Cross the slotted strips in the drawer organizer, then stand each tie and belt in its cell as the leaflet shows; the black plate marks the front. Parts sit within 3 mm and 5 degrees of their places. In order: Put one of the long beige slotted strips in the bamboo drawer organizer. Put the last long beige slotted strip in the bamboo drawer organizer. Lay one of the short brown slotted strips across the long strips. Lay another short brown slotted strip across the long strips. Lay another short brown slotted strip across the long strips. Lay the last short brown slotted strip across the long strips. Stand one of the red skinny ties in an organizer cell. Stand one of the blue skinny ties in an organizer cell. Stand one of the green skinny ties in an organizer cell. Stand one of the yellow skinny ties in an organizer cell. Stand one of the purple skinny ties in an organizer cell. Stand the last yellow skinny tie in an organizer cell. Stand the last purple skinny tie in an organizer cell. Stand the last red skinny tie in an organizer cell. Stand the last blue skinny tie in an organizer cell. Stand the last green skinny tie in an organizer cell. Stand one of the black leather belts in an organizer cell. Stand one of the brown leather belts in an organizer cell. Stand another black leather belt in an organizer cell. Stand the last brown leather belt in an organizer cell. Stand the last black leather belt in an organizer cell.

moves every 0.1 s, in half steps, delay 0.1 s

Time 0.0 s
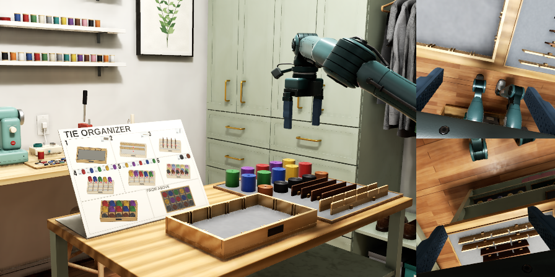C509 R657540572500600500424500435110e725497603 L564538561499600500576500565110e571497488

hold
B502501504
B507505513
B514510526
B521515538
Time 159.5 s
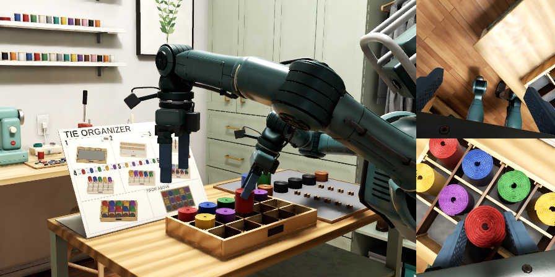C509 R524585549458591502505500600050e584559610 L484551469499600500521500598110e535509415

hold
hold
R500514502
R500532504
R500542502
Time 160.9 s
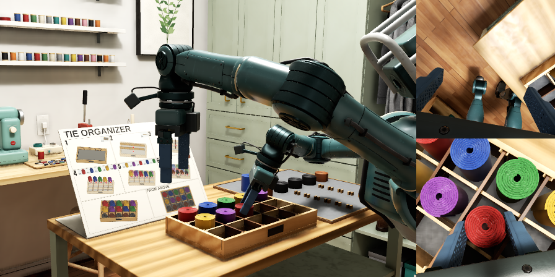C509 R524596550458591502505500600051e587564611 L484551469499600500521500598110e535509415

hold
R500498500
R500494500
R500478500
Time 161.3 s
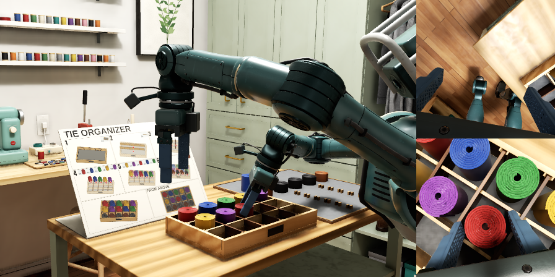C509 R524596550458591502505500600060e587564611 L484551469499600500521500598110e535509415

R501460506
R503454534500504498500
R509458567498508496500
R511474591498512496500e566472534
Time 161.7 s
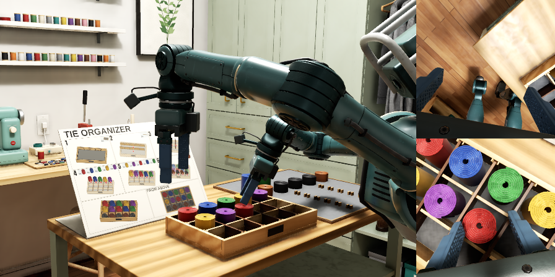C509 R525588555459591502507501600060e588561612 L484551469499600500521500598110e535509415

R512490601499514494500
R513496607499514494500
R515498607499514494508
R515498607499516494500
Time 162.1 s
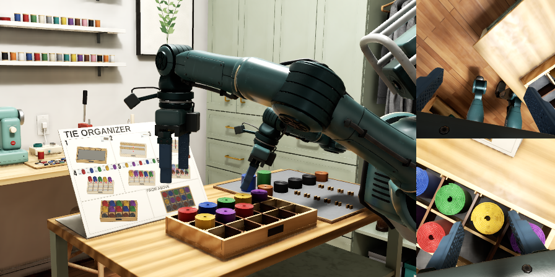C509 R527586577463593505517501599060e603556619 L484551469499600500521500598110e535509415

R513498607499516494500
R513498607497514494500
R512498605497514494500
R512498605500514496500
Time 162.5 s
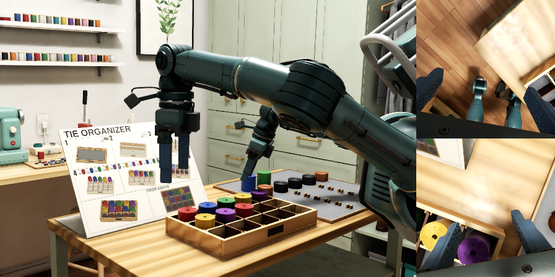C509 R530585601468594508528502596068e615554621 L484551469499600500521500598110e535509415

R515498607499514494500
R515498607499516494500
R512498605499516494500
R512496605499514494500e500492500
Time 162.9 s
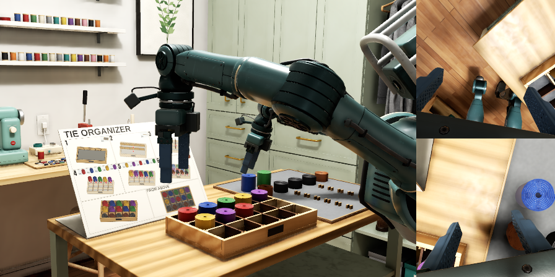C509 R532585624473596510539501592068e620553622 L484551469499600500521500598110e535509415

R512498597500512496500
R509512569502510496500
R504524540502506498500
R502524516
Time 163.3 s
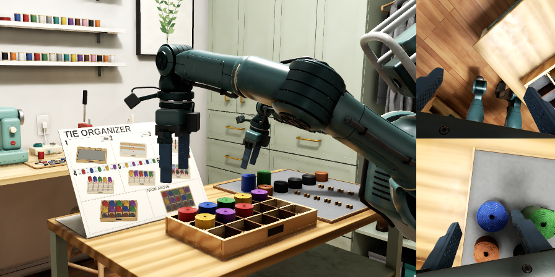C509 R534586642477597512546500589068e619552622 L484551469499600500521500598110e535509415

R500516504
R500508498
hold
hold
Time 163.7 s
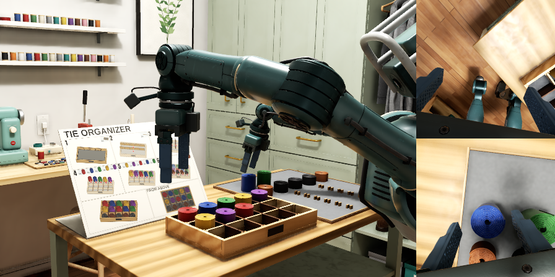C509 R534589643477597512546500589068e620552622 L484551469499600500521500598110e535509415

R500512500
R502524500
R502528500
R502526500
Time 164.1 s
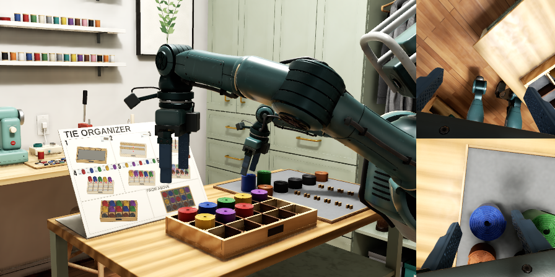C509 R535593643477597512546500589068e620553622 L484551469499600500521500598110e535509415

R502524500
R500520500
R500512500
hold
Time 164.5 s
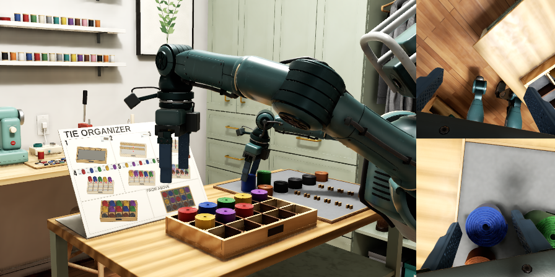C509 R535597643477597512547500589068e621553622 L484551469499600500521500598110e535509415

hold
R500500500500500500478
hold
hold
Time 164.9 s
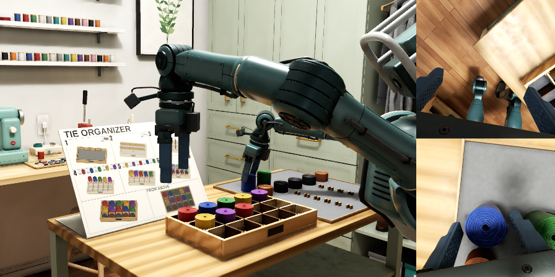C509 R535598643477597512547500589060e621553622 L484551469499600500521500598110e535509415

hold
hold
hold
R500500500500500500495
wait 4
R500480498
R500456498
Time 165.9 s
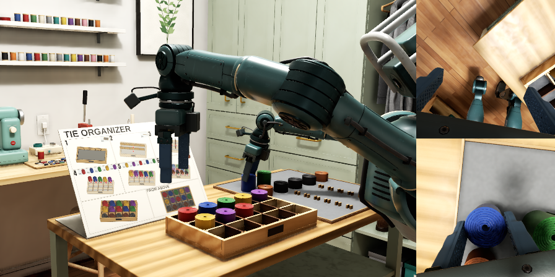C509 R535598643477597512547500589051e621553622 L484551469499600500521500598110e535509415

R499428490
R500414478500496500500
R501432446500492500500
R502460415500488500500
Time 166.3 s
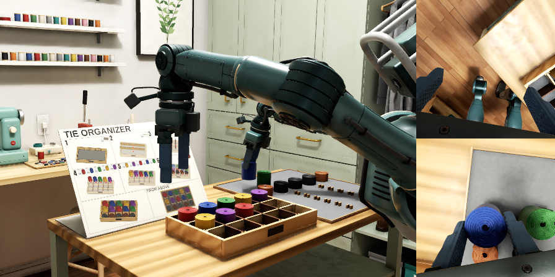C509 R535584641476596512546500589051e619552622 L484551469499600500521500598110e535509415

R502482401500484500500
R502496397498484498500
R501502393498484498500
R501502391500484500500
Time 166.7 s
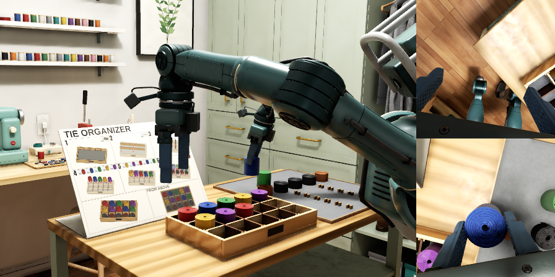C509 R536578621475596510536500593051e620551622 L484551469499600500521500598110e535509415

R501500393500482500500
R501500393498482500500e474500499
R501500393498484500500e468498497
R501500393498484500500
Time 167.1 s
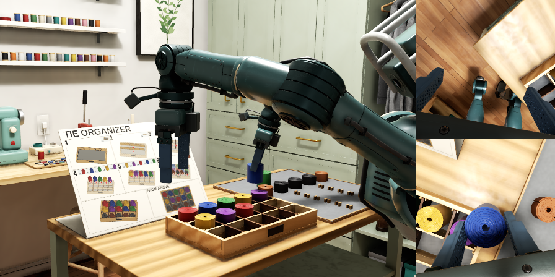C509 R536578597474596506524500597051e616552621 L484551469499600500521500598110e535509415

R501502393500484498500
R502502395500484498500
R502504401500484500500
R501510413498486500500
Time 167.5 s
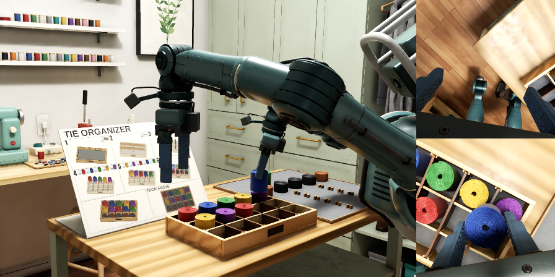C509 R537579574474597503512500599051e604553619 L484551469499600500521500598110e535509415

R500522444498492500500
R500534476500496500500
R501530494
R500518500
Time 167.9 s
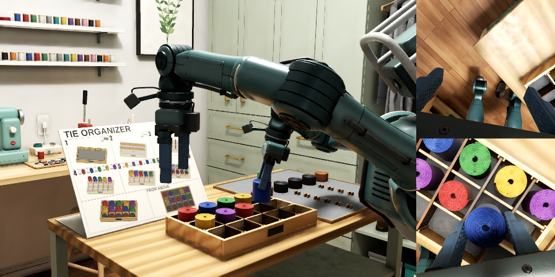C509 R538583561474597501505500600051e596555616 L484551469499600500521500598110e535509415

R500508500
hold
hold
hold
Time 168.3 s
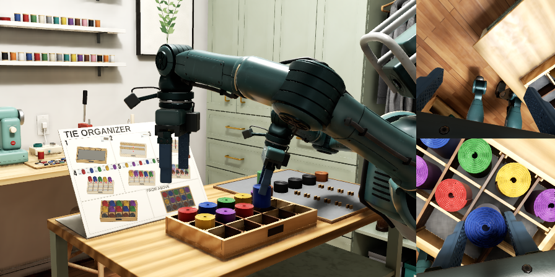C509 R538586561474597501505500600051e596556616 L484551469499600500521500598110e535509415

R500514502
R500532504498500500500
R500542504
R500542502
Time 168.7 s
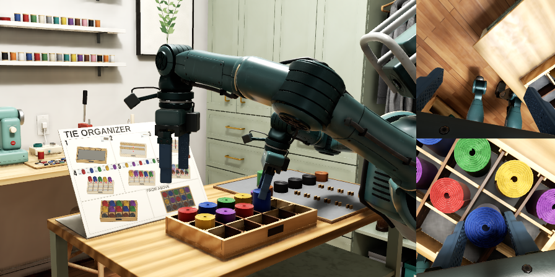C509 R538590562474597500505501600051e598558617 L484551469499600500521500598110e535509415

R500532500
R500522500
hold
R500502500
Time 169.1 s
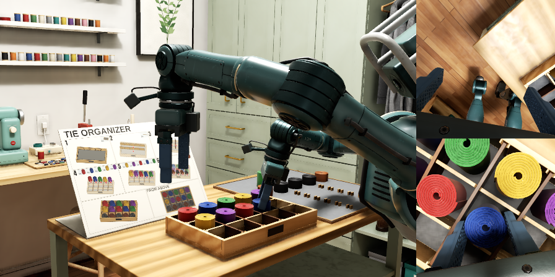C509 R538596562474597500505501600051e600560617 L484551469499600500521500598110e535509415

hold
hold
R500500500500500500510
hold
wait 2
